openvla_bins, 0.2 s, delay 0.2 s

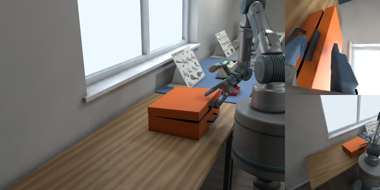R 352 1 1543, -84 50 -23, -51 -86 0, 68. Base. Camera 685, -3 -95 -32

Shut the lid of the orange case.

129 131 129 128 128 128 192 128 128 128
